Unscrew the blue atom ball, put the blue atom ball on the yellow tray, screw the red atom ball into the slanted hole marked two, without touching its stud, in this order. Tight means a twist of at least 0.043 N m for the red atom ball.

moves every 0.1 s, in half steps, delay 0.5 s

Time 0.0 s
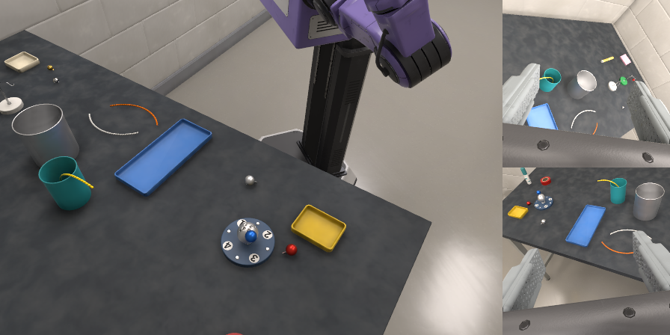C548 R454570492489544411401498512094e469564622 L467538377411544485467463587094e564583380

hold
L508516495502496500500
L519540485504490498494
L534572474506480496500
L546598465508474497492
L555614459508470497500
L559622458508468497496
L561624458508466497500
L561624458508466497496
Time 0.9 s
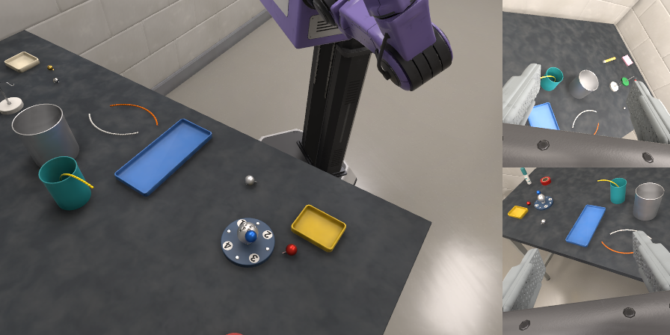C548 R454570492489544411401498512094e469564622 L470545374413545480462462584084e566587381

L561624458508466497500
L559624458508466497496
L559622452508466499500
L558620443508466500496
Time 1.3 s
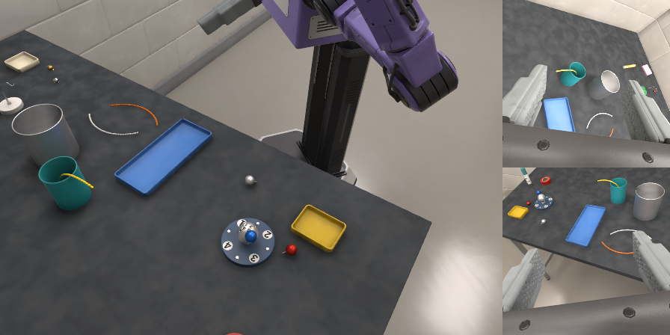C548 R454570491489544411401498512094e469564622 L478562368417546469449459575081e576602385

L556616433508466500500e548562573
L555618427508466500497e544554573
L557620429506466502500
L558626433504466502496
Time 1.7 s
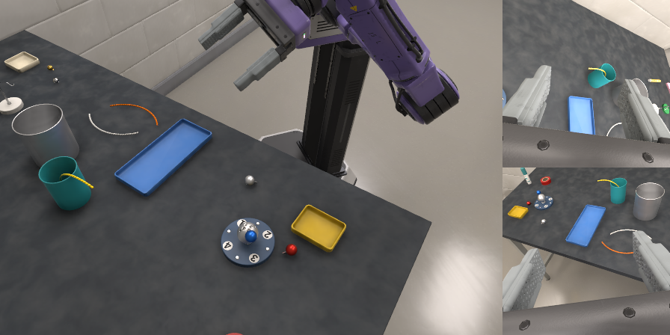C548 R454570491489544411401498512094e469564622 L489585360426549454434456560068e586617395

L556628445504466504500e535542584
L551630459504468504500e561488576
L536624474502474502500e575444557
L519614491502482502497e568430536
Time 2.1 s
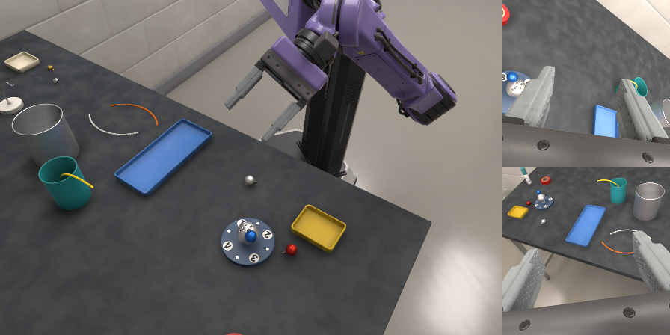C548 R454570491489544411401498512094e469564622 L497602350434550445425453547066e593627407

L500596494e539444510
L487578489e517462489
L485554485500498500500e501476480
L489530489
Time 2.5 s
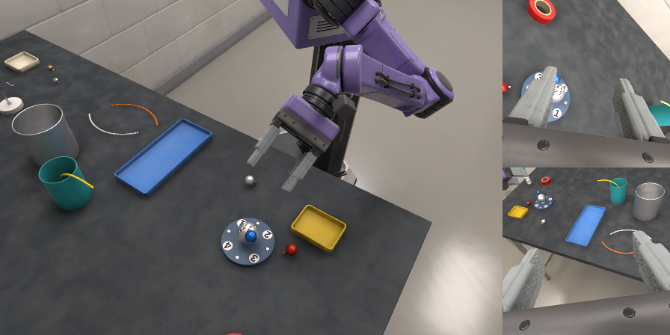C548 R454570491489544411401498512094e469564622 L505623342444550434419451532062e601629420

hold
hold
hold
hold
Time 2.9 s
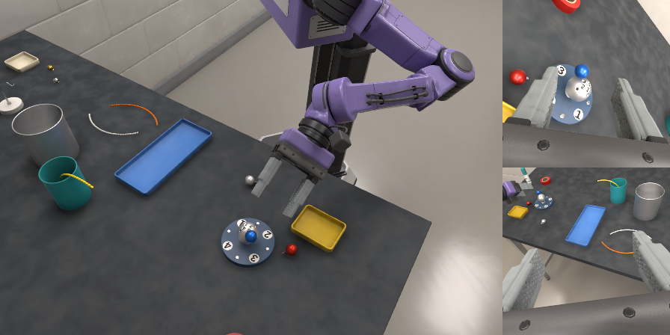C548 R454570492489544411401498512094e469564622 L504636340446550432418450528059e606621420

L491508489500500500491e495488484
L481518479500500500481e490480467
L470528468e479484455
L464532464500500500495
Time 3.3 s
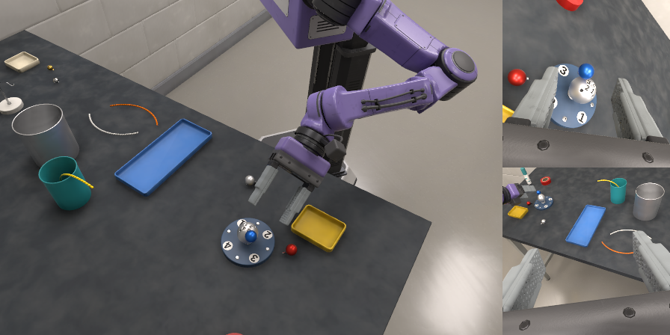C548 R454570492489544411401498512094e469564622 L504638340446550432418450528059e606620419

L466530464
L472524468
L479518477
L485512483
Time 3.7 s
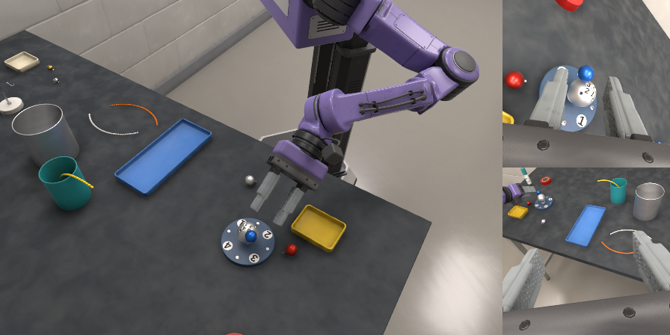C548 R454570492489544411401498512094e469564622 L502640337446550432418450528040e604618415

hold
L496504494500498500497
hold
L500500500
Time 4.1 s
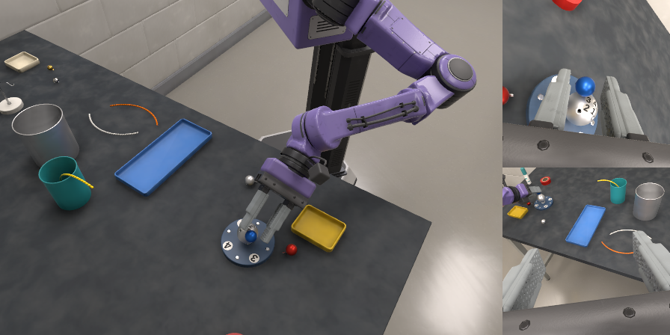C548 R454570491489544411401498512094e469564622 L496645331447550432418450528035e600619409

hold
L500500502500500500483
hold
hold
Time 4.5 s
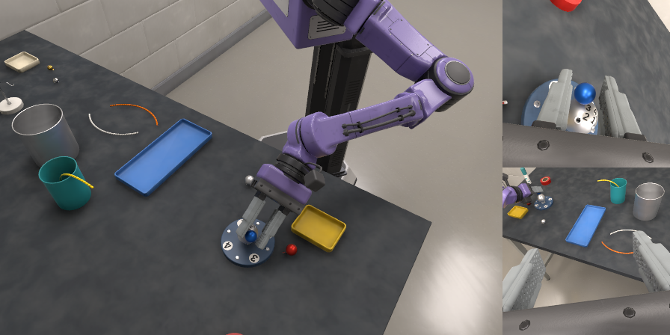C548 R454570491489544411401498512094e469564622 L496646330447550432418450527032e599619408

hold
L500500500500500500494
hold
hold
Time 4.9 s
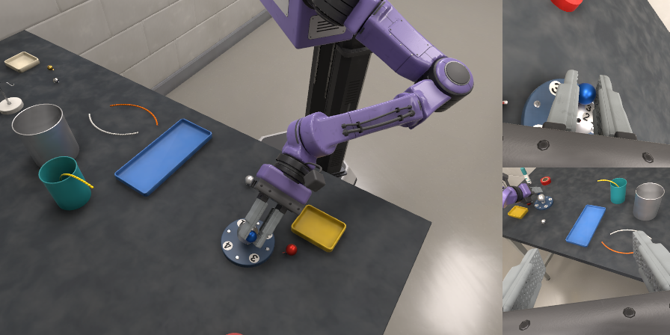C548 R454570491489544411401498512094e469564622 L496646330447550431418450527020e599619408

L500500500503492490500
L502500500505482480500
L502502500508474472500
L502502500510470473500
L502502500510470473500
L502502500510470473500
L502502500510468473500
L502502500510468473500
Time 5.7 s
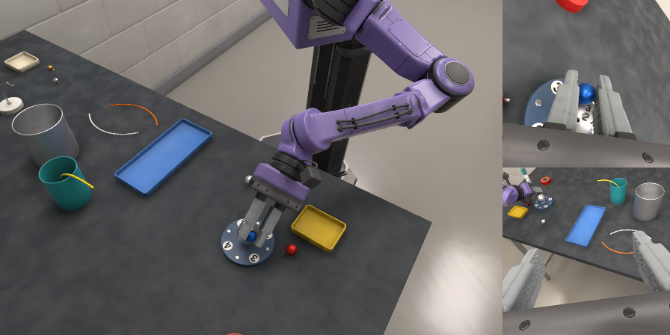C548 R454570491489544411401498512094e469564622 L496646330457556429412457520020e596617404

L504502500508468472500
L502500500508470474500
L502500500505478480500
L500500500505488490510
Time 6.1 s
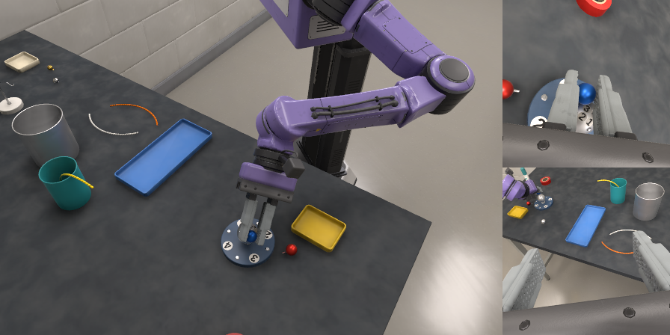C548 R454570491489544411401498512094e469564622 L496646330482565427404473500020e589609394

L500500500502496498507
hold
hold
L500500502500500500500
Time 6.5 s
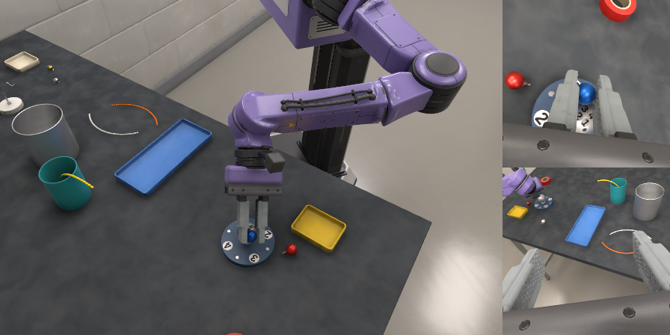C548 R454570491489544411401498512094e469564622 L497646330503569428402488484020e578601386

L504500502
L510500503
L511510491
L507522476
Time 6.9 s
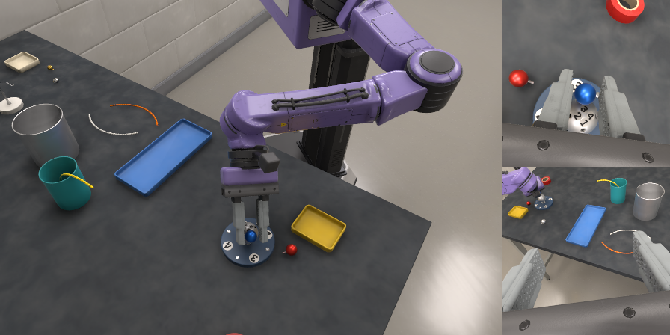C548 R454570491489544411401498512094e469564622 L497646330504570429402488483027e577601385

L506534464
L504538460
L496528470
L489514481
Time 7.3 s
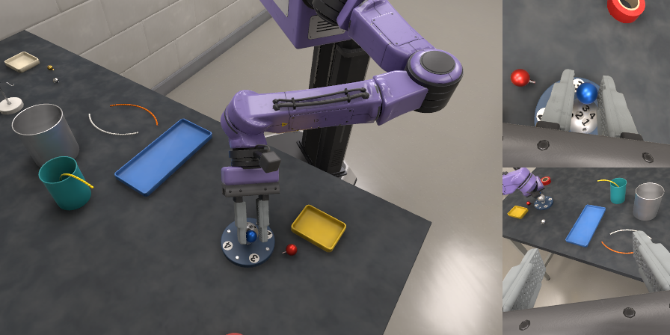C548 R454570492489544411401498512094e469564622 L498646330503570428402488483028e578601386

L486492503
L489476523
L492464536
L496460540
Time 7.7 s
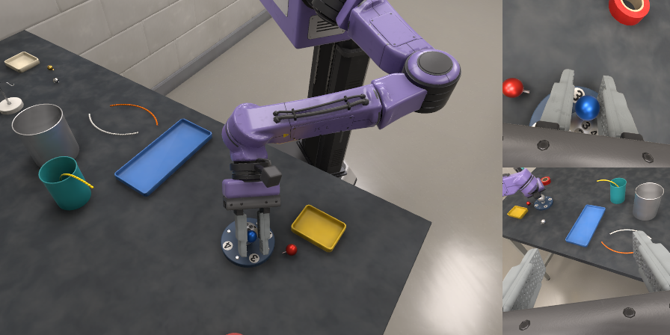C548 R454570492489544411401498512094e469564622 L498651325504570429402488483027e576601385

L504470530
L515486517
L516508495
L511524477
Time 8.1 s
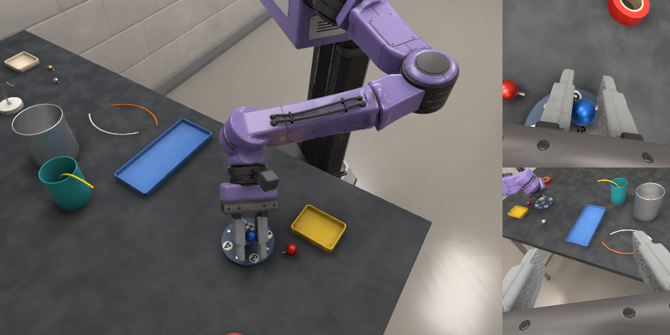C548 R454570491489544411401498512094e469564622 L496649327504570429402488483028e576600385

L506536464
L504538460
L496528470
L487512481
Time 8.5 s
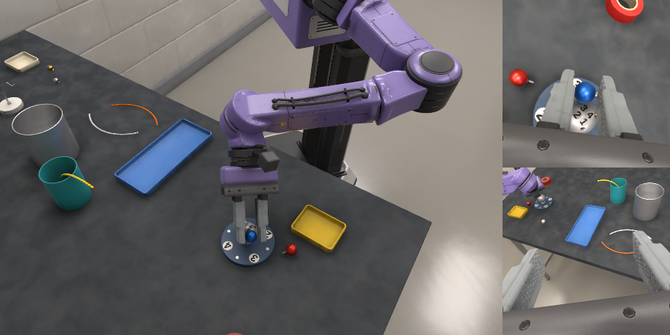C548 R454570492489544411401498512094e469564622 L498646330503570428402488483027e578601386

L486490503
L489474523
L492462536
L496460540
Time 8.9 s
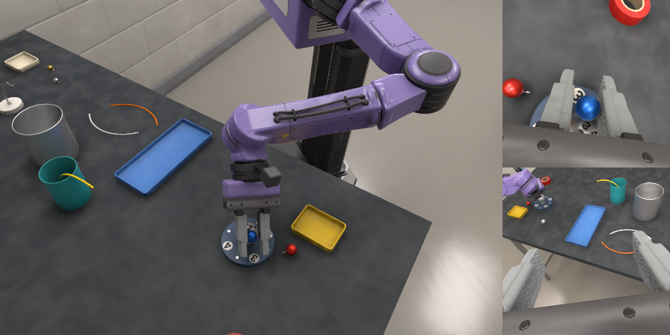C548 R454570492489544411401498512094e469564622 L498651325504570429402488483027e576601385

L504470530
L515488517
R500500500 L516508495
L511524477
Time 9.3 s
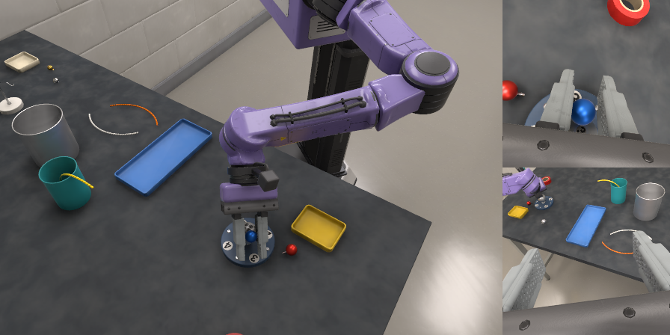C548 R454570491489544411401498511094e469564622 L497649327504570429402488483028e576601385

L506534464
L504538460
L496528470
L487512481
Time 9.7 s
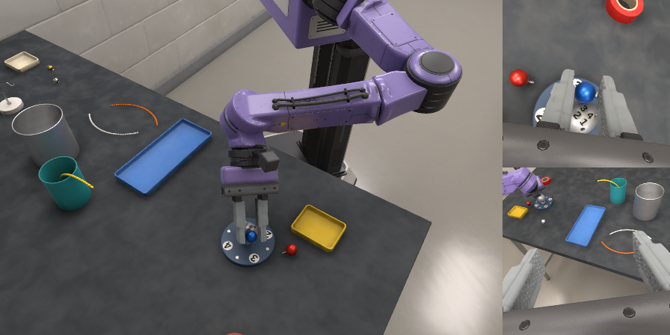C548 R454570492489544411401498512094e469564622 L498646330503570428402488483027e578602386

L486490503
R500500502 L489474523
L492464536
L496460540
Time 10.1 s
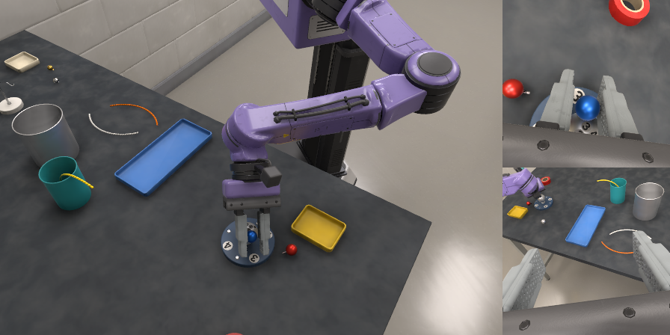C548 R454570492489544411401498512094e469564622 L498651325504570429402488483027e576601385

L504470530
L515486517
L516508495
L511524477
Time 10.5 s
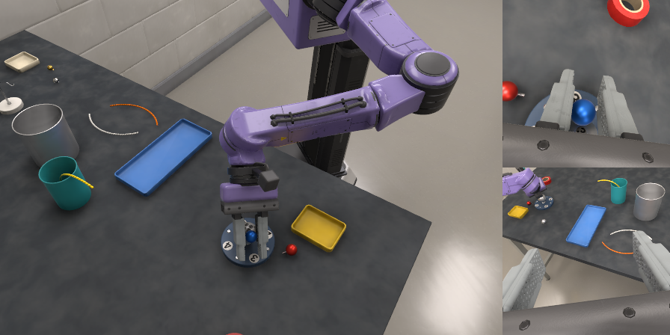C548 R454570491489544411401498511094e469564622 L497649326504570429402488483028e576601385

L506536464
L502538462
L496528470
L487512481
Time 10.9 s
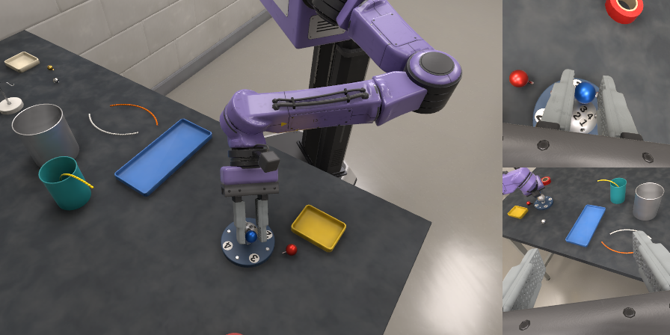C548 R454570492489544411401498512094e469564622 L498646330503570428402488483028e578602386

L486490503
L489474523
L492462536
L496460540
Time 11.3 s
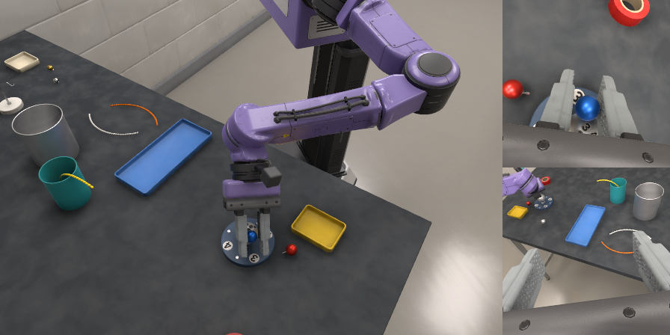C548 R454570492489544411401498512094e469564622 L498651325504570429402488483027e576602385

L504470530
L515488517
L516508495
L511524477
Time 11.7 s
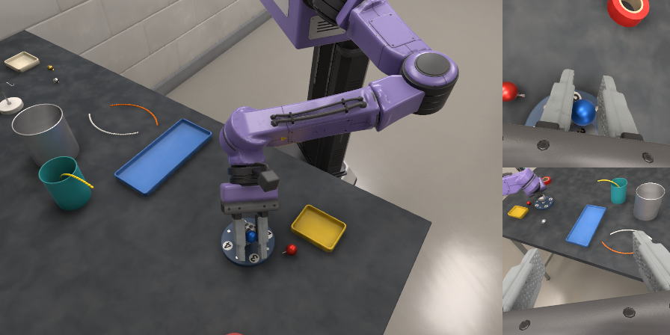C548 R454570491489544411401498511094e469564622 L497649326504570429402488483028e576601385

L506534464
L502538462
L496528470
L489514483
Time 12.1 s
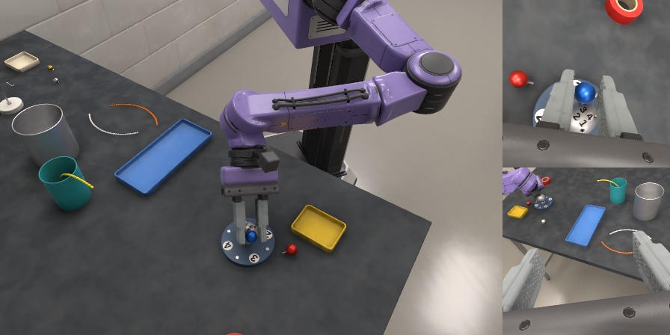C548 R454570492489544411401498512094e469564622 L498646329503570428402488483028e578602386

L486490503
L489474523
L492462536
L496460538
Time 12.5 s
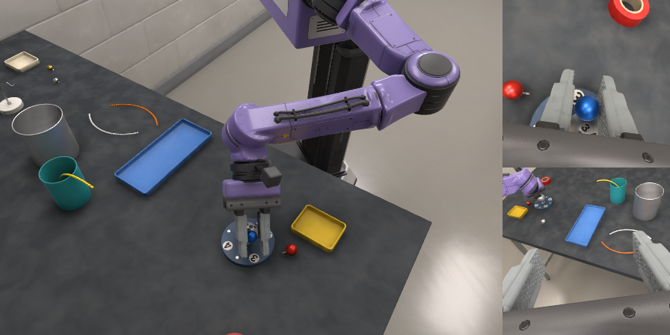C548 R454570492489544411401498512094e469564622 L498651324504570429402488483027e576602385

L500470528
R498500500 L505484518
L505494508
hold
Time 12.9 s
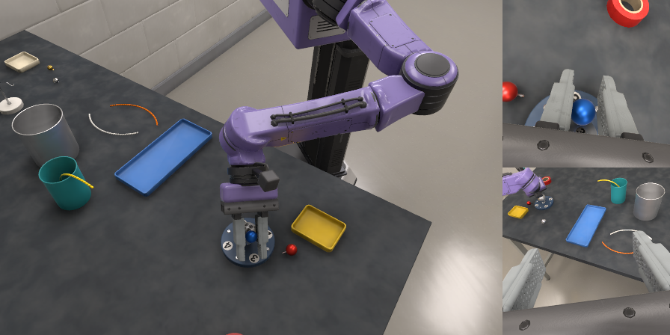C548 R454570491489544411401498512094e469564622 L497648327504570429402488483028e576601385

hold
hold
hold
hold
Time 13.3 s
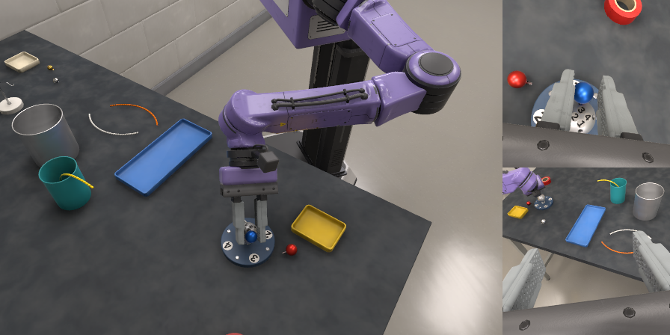C548 R454570492489544411401498512094e469564622 L497645330504570428402488483027e577602385

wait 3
L508500500
L512502501
L513514489
L509524477
L508536464
R502500500 L506538462
L498528470
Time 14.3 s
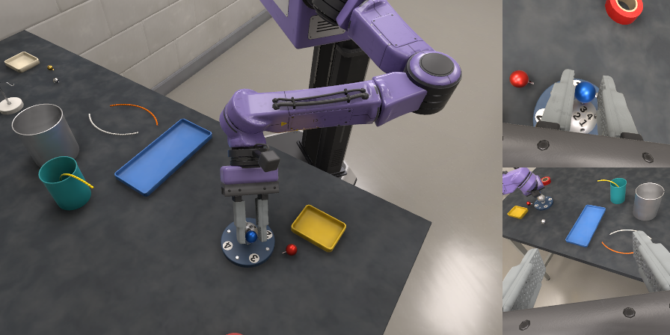C548 R454570491489544411401498512094e469564622 L497645330504570429402488483027e578602386

L491514481
L488492501
L489474521
L492464534
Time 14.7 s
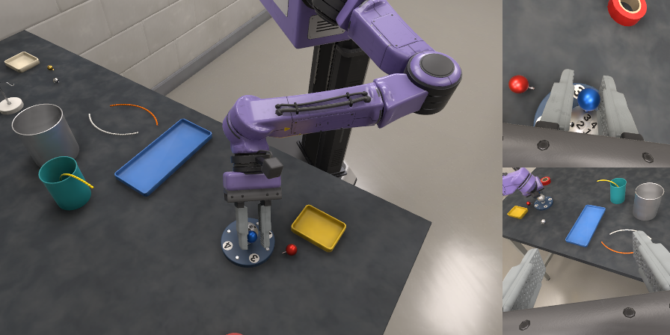C548 R453570492489544411401498512094e469564622 L498649327503570428402487484029e577603386

L498462538
L506472530
R500500500 L517488517
L518510495
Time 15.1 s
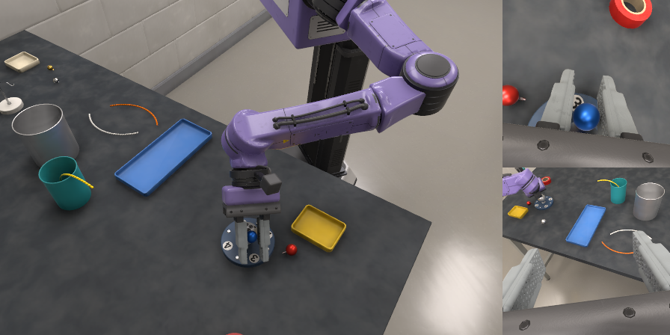C548 R454570491489544411401498511094e469564622 L497650325504570429402488483028e576601385

L513526477
L508538464
L506540462
L498530470
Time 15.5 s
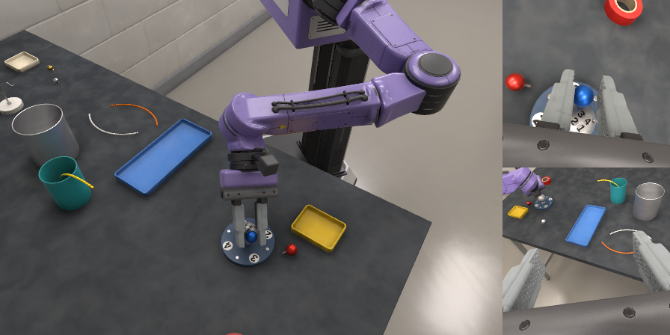C548 R454570492489544411401498512094e469564622 L497645330503570428402488483027e578602386

L491514481
L490492501
L489474521
L492464534
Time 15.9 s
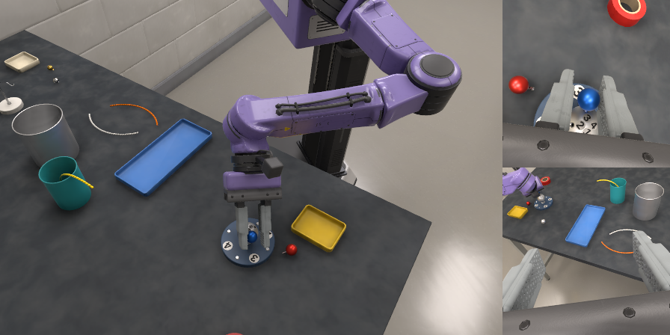C548 R453570492489544411401498512094e469564622 L498649326503570428402488484028e577603386

L498462538
L506472530
L517488517
L516510495
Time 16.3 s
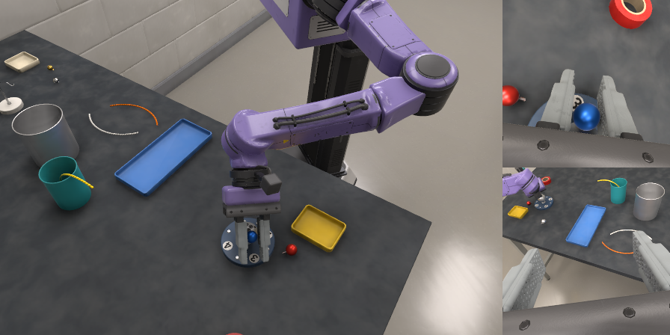C548 R454570491489544411401498511094e469564622 L497650325504570429402488483027e576602385

L511526477
L508538464
L506540460
L498530470
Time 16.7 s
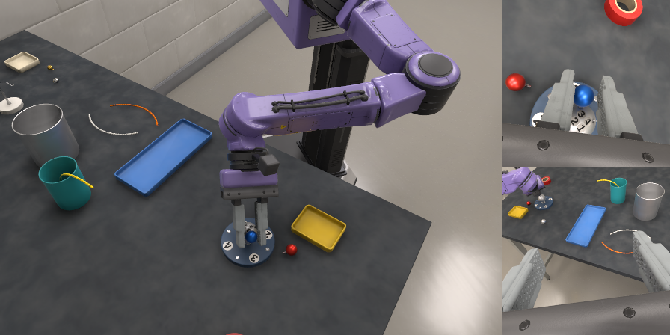C548 R454570492489544411401498512094e469564622 L497645330503570428402488483027e578603386

L491514479
R502498500 L488492501
L489474521
L492464536
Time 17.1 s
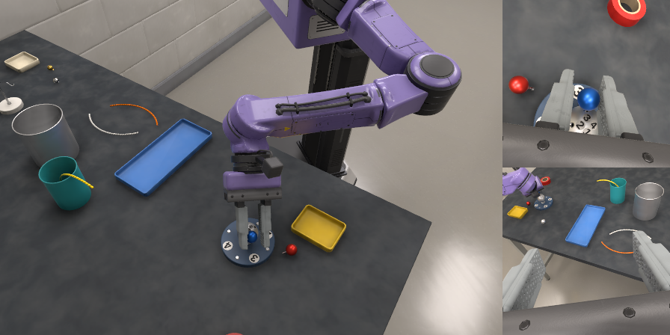C548 R453570492489544411401498512094e469564622 L498649326503570428402487484028e577603386

R500500502 L498462540
L506472530
L517488515
L518510493
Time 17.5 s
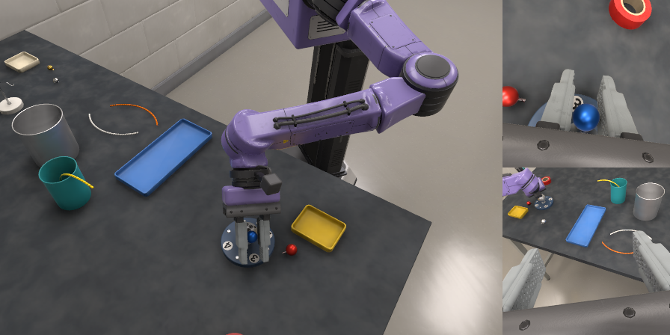C548 R454570491489544411401498511094e469564622 L497650324504570429402488483027e576602385

L511526477
L508536464
L506538462
L498528470
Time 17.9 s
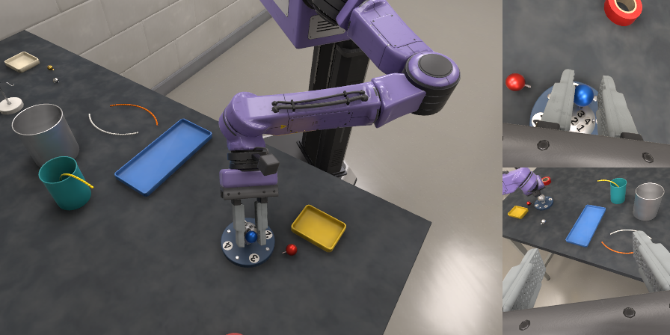C548 R454570492489544411401498512094e469564622 L497645330503570428402488483027e578603386

L491514479
L490492501
R500500502 L489476521
L492464536
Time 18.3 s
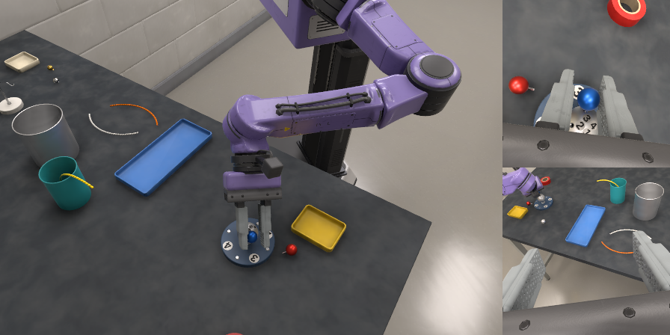C548 R454570492489544411401498512094e469564622 L498648327503570428402487484029e577603386

L496464538
R500500500 L506472530
L517490515
L518510495
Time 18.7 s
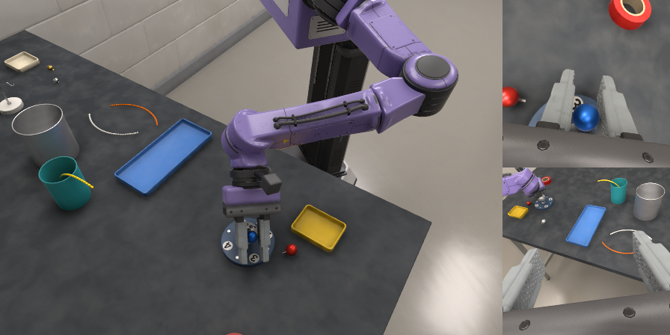C548 R454570491489544411401498511094e469564622 L497650324504570429402488483027e576602385

L513526477
L508536464
R502498500 L506540460
R502498500 L498528470
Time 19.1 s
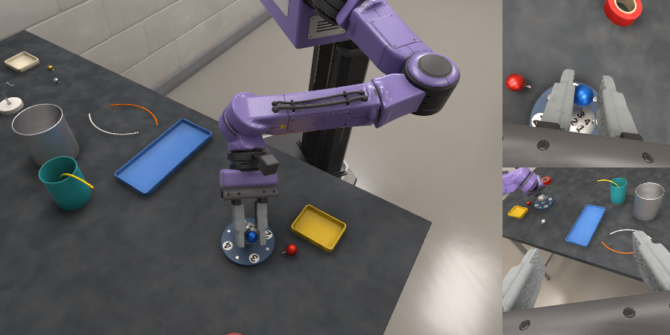C548 R454570492489544411401498512094e469564622 L497645330503570428402488483027e578603386

L491514481
L490492501
L489476521
L492464536
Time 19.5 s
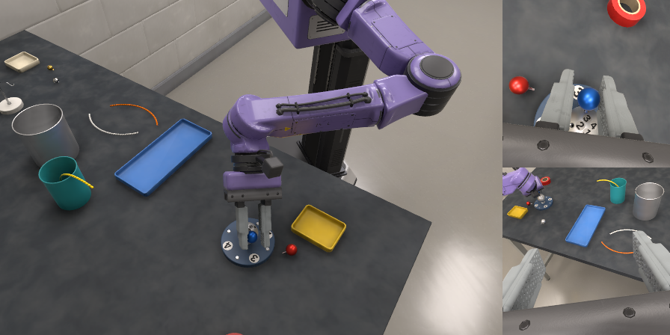C548 R453570492489544411401498512094e469564622 L498648327503570428402487484029e577604386

R500500502 L496462538
L506472528
L517490515
L518510495
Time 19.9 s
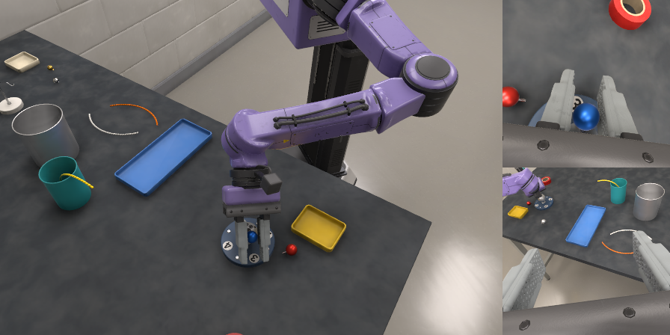C548 R454570491489544411401498511094e469564622 L497650324504570429402488483027e576603385

L511526477
L508536464
L506540460
L498528470
